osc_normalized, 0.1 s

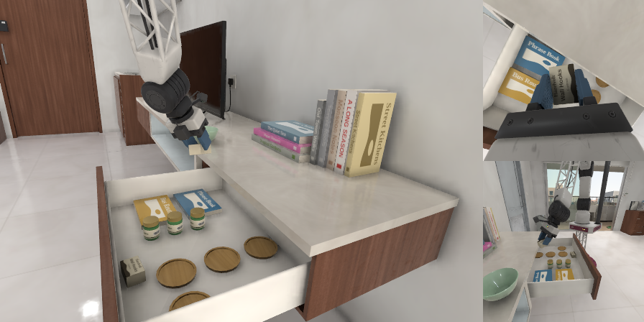R 806 177 242, 47 -26 -85, -8 -97 25, 38. Camera 99 -168 465, 90 27 -33, 30 -95 5

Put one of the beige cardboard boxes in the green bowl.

[0.088, 0.036, 0.043, -0.010, 0.046, 0.116, 0.36]
